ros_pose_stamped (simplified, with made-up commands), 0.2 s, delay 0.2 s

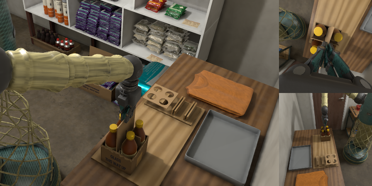R 600 -447 278, 2 3 -100, 72 -70 0, 3. Camera 377 -1167 1051, 26 71 -66, 96 -27 9
pose: {position: {x: 0.5997, y: -0.4467, z: 0.2779}, orientation: {x: -0.921, y: -0.389, z: -0.015, w: 0.008}}
gripper: {position: 0.0033}

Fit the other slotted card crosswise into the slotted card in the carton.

pose: {position: {x: 0.6035, y: -0.4423, z: 0.2398}, orientation: {x: -0.921, y: -0.389, z: 0.001, w: 0.000}}
gripper: {position: 0.0000}
